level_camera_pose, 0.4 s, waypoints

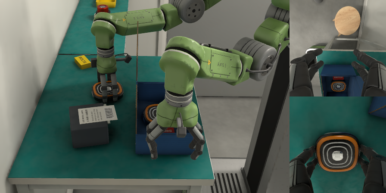R -124 733 1087, -1 100 0, 24 0 -97, 108, tips 18 -62 147, 18 61 147, -18 62 147, -18 -62 147. L 83 601 634, 0 100 0, -100 0 -1, 79, tips 18 48 147, 18 -47 146, -18 -47 146, -18 47 146. Base. Camera 749, 1 57 82, 100 -2 0
R469683522499600500524500403108t500500500i500500500m500500500r500500500 L521650408500600500400500499079t500500500i500500500m500500500r500500500 B500500500

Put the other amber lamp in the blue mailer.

R470675527500600500523500403093t500512501i500480502m500482502r500520502 L521650409500600500400500499080r500501500
